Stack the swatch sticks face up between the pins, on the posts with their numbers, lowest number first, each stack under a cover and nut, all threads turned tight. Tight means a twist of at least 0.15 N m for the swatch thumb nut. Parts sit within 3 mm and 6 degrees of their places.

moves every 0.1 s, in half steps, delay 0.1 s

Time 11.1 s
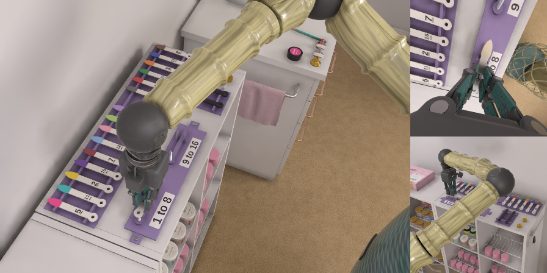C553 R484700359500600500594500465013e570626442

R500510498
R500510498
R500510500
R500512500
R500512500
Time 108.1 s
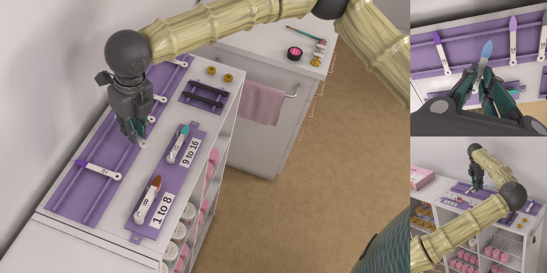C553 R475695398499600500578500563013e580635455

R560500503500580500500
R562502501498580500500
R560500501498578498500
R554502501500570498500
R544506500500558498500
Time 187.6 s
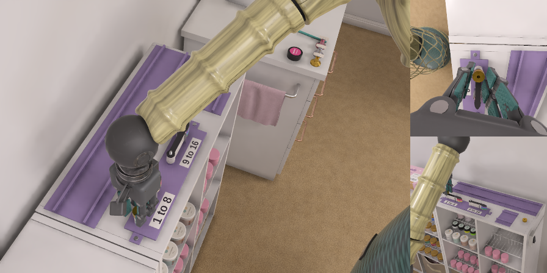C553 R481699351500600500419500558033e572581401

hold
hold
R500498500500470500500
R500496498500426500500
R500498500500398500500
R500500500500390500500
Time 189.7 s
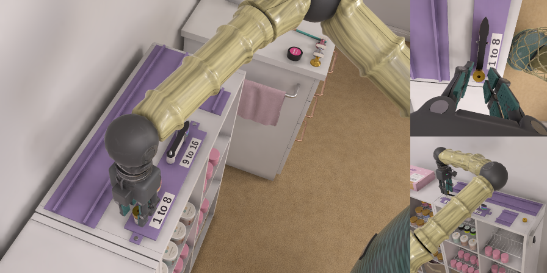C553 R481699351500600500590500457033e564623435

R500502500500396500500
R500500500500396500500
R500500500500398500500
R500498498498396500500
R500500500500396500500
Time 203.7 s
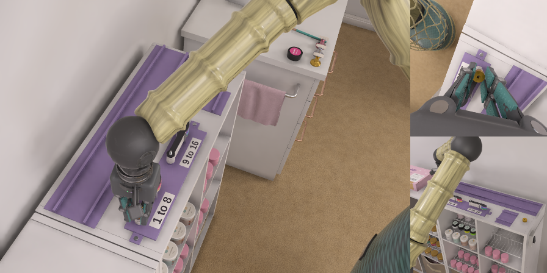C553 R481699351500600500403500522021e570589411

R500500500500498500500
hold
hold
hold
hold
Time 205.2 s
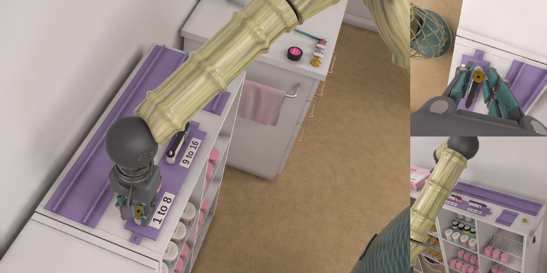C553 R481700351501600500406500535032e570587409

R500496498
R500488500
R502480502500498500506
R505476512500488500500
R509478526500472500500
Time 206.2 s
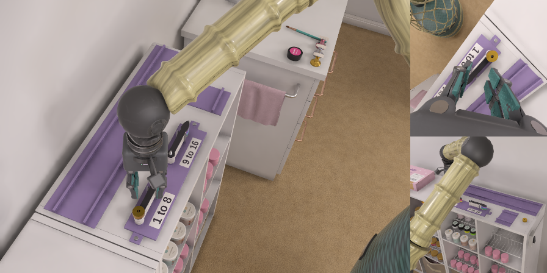C553 R485693364500600500401500487038e579591425

R528502582500414500500
R528500580500414500500
R526500579500414500500
R528500580500412500500
R528502582500412498500
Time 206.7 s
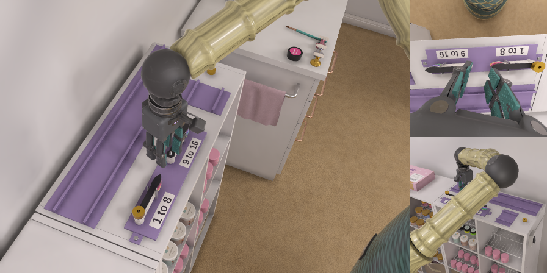C553 R493693387500600500442499418038e592604448

R528500582500414500500
R526500581500414500500
R528500580500414500500
R528500580500414500500
R526500579500412500500
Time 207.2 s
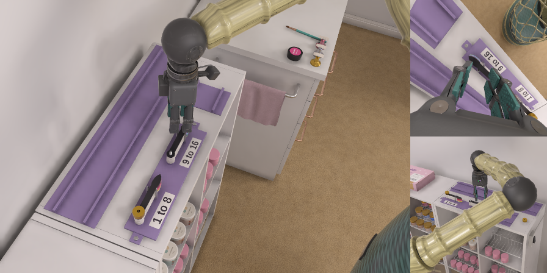C553 R501693409500600499521499402038e606616463

R526500581500412500500e548542537
R528500582502414500500e550542535
R528502580502414500500
R528500580500414500500
R526500579500412500500
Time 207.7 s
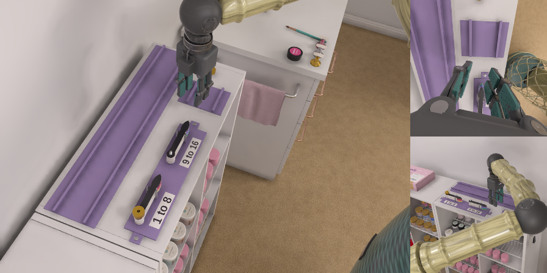C553 R508693432500600500586500450038e621627473

R526498579500412500500
R526500579500414500500
R526504579502416500500
R526508577502418500500
R524520567500424500500e529532514
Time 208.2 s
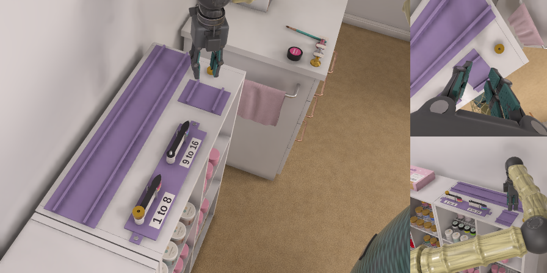C553 R515694454500600499596500529038e633634479

R519532557500436500500e525536513
R514544543502452500500e519534511
R511550529502468500500e510526507
R505538512500482500500e506520504
R502520504500492500500e502510502
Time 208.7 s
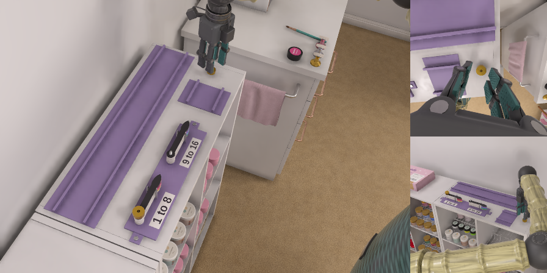C553 R520703469500600500567500574038e640643482

R500506502
hold
R500500498
hold
hold
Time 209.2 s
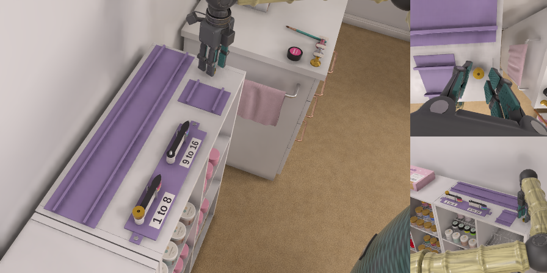C553 R521706470500600500565500576038e640644482

hold
hold
hold
R498498498
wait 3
R500508500
R500518500500500500497
R500520498
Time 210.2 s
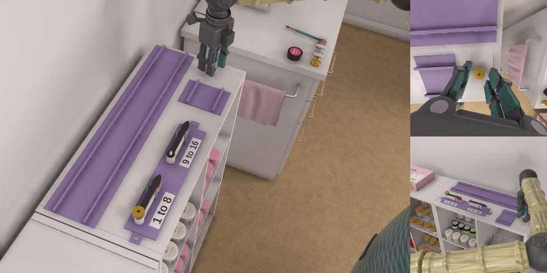C553 R521707470500600500565500576038e640644482

R500516498500500500464
hold
hold
R500502500
R500498500
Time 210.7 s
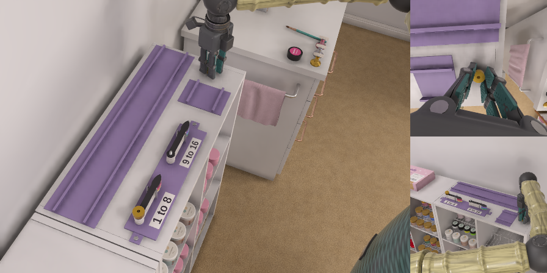C553 R521710469500600499565500576021e640645482

R500480500
R498458496
R493434480
R486426461
R479438437
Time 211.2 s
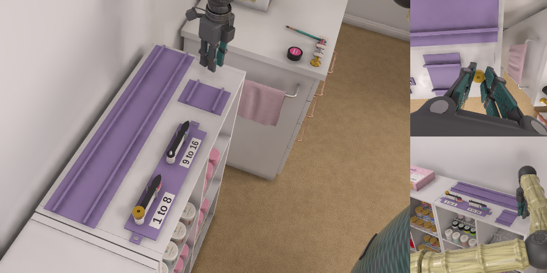C553 R520699467500600499565501576021e640642482

R472458414e459478488
R467480396
R464494386500498500500
R462500384
R462500384
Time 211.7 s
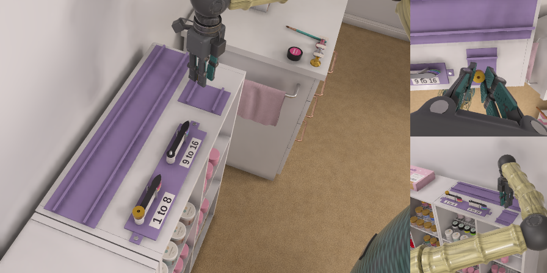C553 R512692441500600500564500577021e628635478

R462500384e427490474
R464500384500498500500
R464500382
R464500386498498500500
R467506398
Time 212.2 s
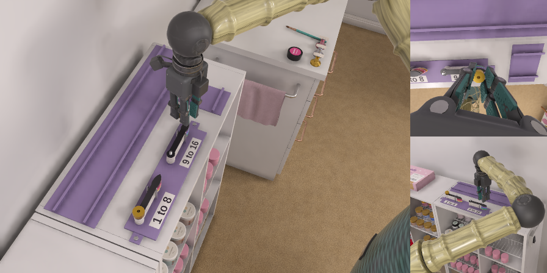C553 R501692409501600501563499577021e607630470

R472512416
R481516441
R488516461
R495512480
R498506492
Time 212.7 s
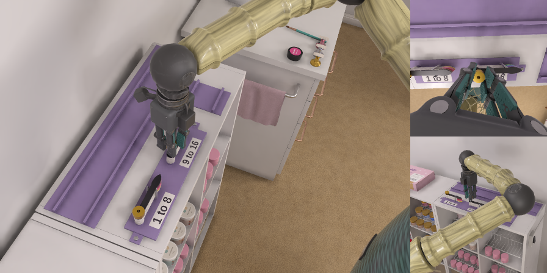C553 R496696391501600500563500578021e593629462

hold
hold
R500500500
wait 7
R500502500
R500506500
R502508500
R502510500
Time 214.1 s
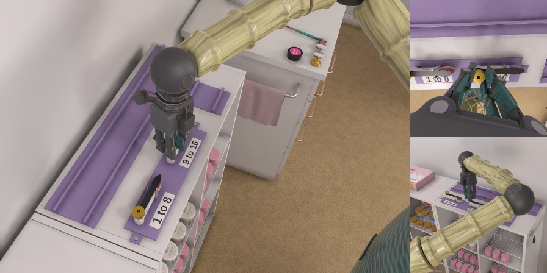C553 R496697391500600500563500578021e592630461

R500510500
R500508500
Re498510502
hold
R500502500
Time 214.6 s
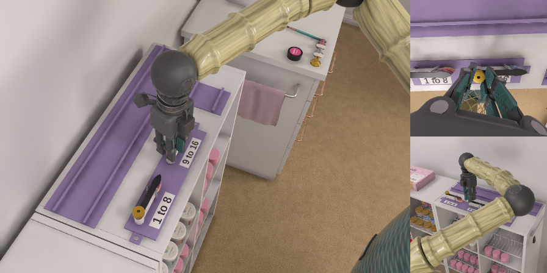C553 R496699391500600500563500578021e592631462

hold
R500502500502530500500
R500502500502574500500
R500502500500598500500
R500502500502604500500
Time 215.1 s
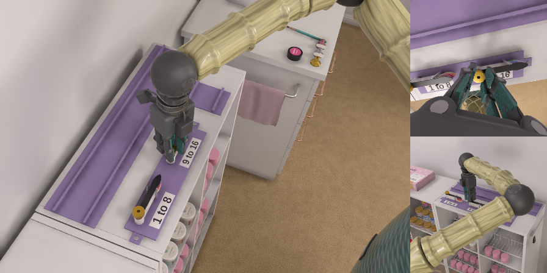C553 R496699391500600500581500559021e592629461

R500502500502604500500
R500502500500604500500
R500502500500602500500e503470488
R500502500502602498500
R500502500502604498500
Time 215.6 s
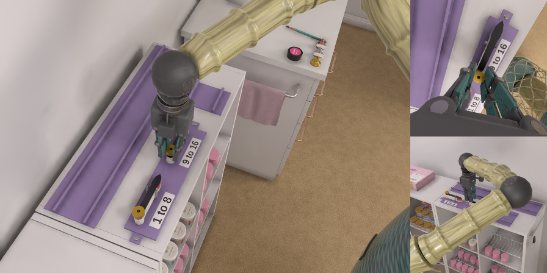C553 R496699391500600500594500465021e593620458

R500502500500604500500e503468486
R500502500500604500500
R500502500502602498500
R500502500502604498500
R500500500500606500500
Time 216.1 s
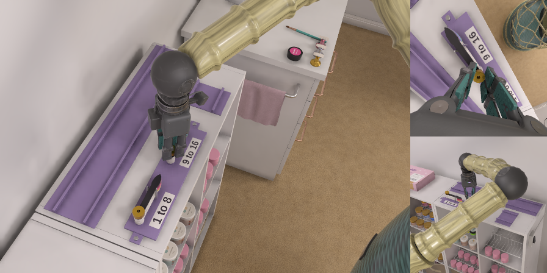C553 R496699391500600500523500403021e593610453

R500500500500608500500
R500500500502608498500
R500500500502608498500
R500500500502608500500
R500500500502608500500
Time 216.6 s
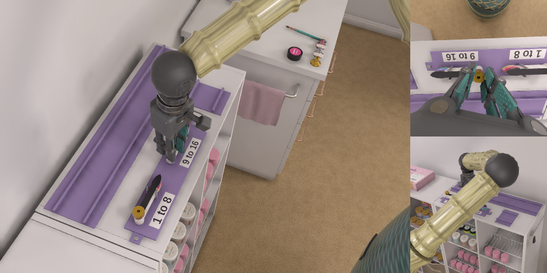C553 R496699391500600499429500430021e594598445

R500500500500608498500
R500500500502608498500
R500500500502608498500
R500500500502610498500e495454444
R500500500502610498500
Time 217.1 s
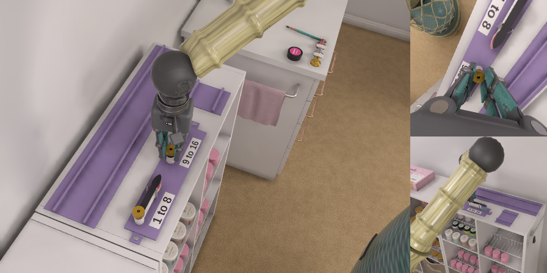C553 R496699390500600499403500525021e593584432

R500500502502598498500
R500500502502558498500
hold
hold
R500500500500500500500
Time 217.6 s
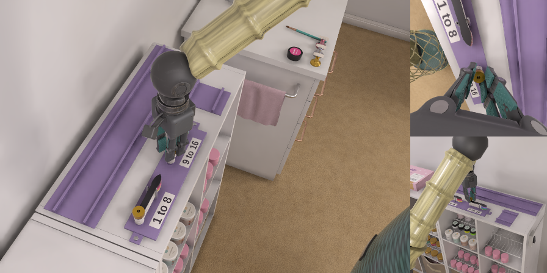C553 R496699390500600500440500580021e592576421

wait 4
R500500500500500500500
hold
hold
hold
R500500500500500500512
hold
hold
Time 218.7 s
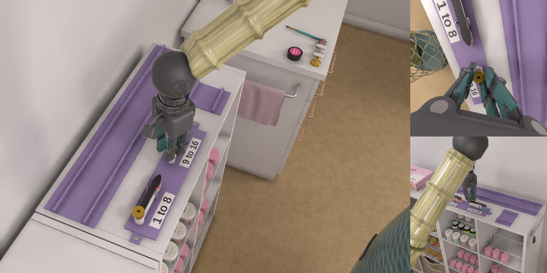C553 R496699390500600500440500580024e592576421

hold
R500500500500486500500
R500500500500442500500
R500500500500404500500
R500500502500388500500
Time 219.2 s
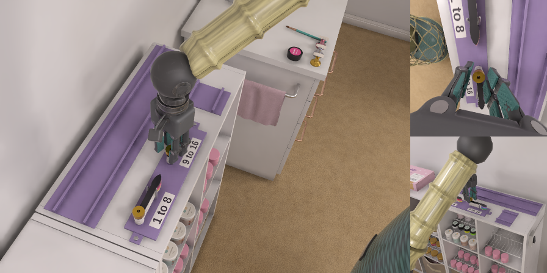C553 R496699390500600500420500559033e592579425

R500500500500384500500
R500500498500386500500
R500500500500388500500
R500500500498388500500
R500500498498390500500
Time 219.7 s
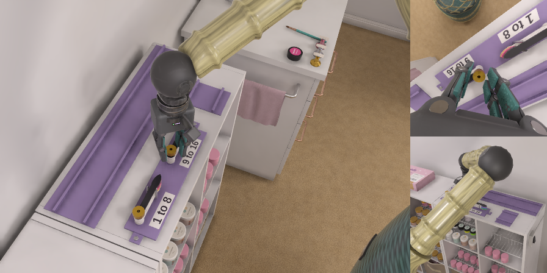C553 R496699391500600500410500457033e594593441

R500500498500392500500
R500500498500392500500
R500500500500392500500
R500502500500394500500
R500502498498394500500
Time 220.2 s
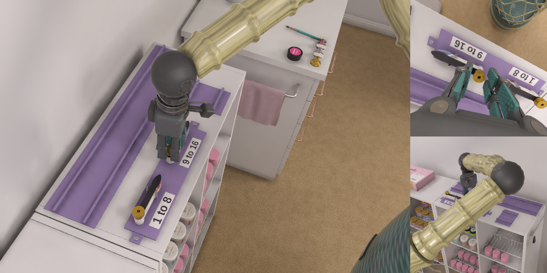C553 R496699391500600500491500400033e594607451

R500500498498394500500
R500500500500394500500
R500500500500394500500
R500500500500394500500
R500500500500396500500
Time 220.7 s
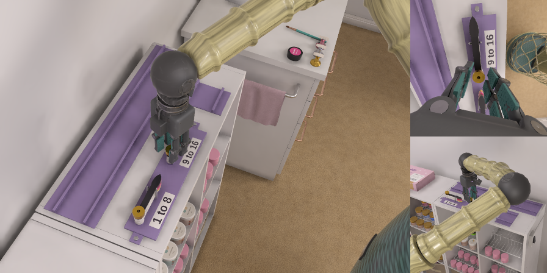C553 R496699391500600500580500439033e593617457

R500500498500398500500
R500500498500398500500
R498500498500398500500
R500500498500398500500e495536512
R500500500500398500500
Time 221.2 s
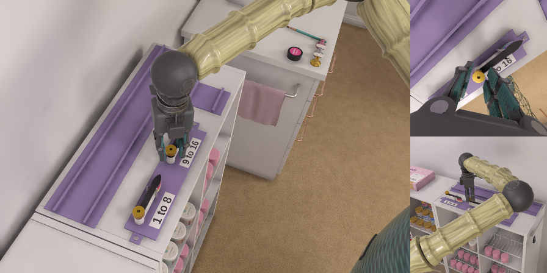C553 R496699391500600500595500532033e593626460

R500500500500398500500
R500500500500398500500
R500500500500402500500
R500500500500418500500
R500500498500440500500
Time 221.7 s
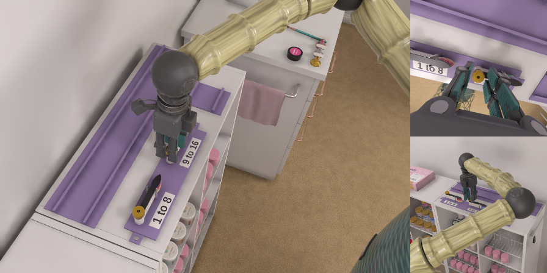C553 R496699391500600500530500595033e592634463

R500500498500464500500e498512502
R500498500500482500467
R500500500
hold
R500500500
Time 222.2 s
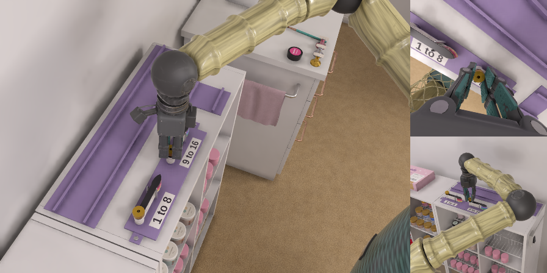C553 R496699391500600500506500600021e592636463

hold
hold
R500500500500544500500
R500500500500588498500
R500500500500604498500e500480494
R500500500500606500500
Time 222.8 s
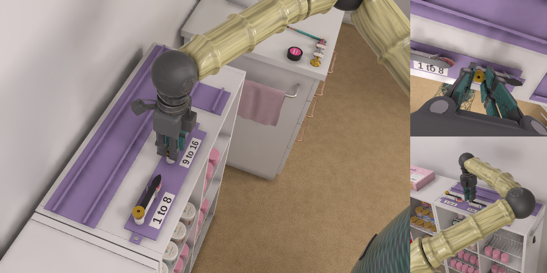C553 R496699391500600500546500589021e592634463

R500500500502604500500
R500500500502604498500
R500500500500604500500
R500500500500606500500
R500500500500606498500
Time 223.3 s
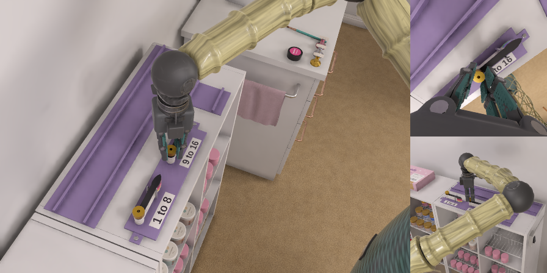C553 R496699391500600500600501509021e593626460

R500500500500604498500e501472488
R500500500502604498500
R500500500502604498500
R500500500500606498500
R500498500500604500500
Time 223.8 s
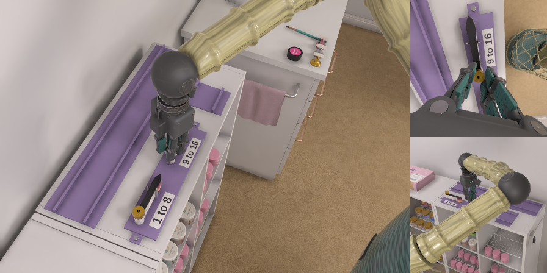C553 R496699391500600500561500421021e593617457

R500498500500604500500
R500498500500606498500
R500498500502604498500e499462476
R500498500502604498500
R500498500502606500500
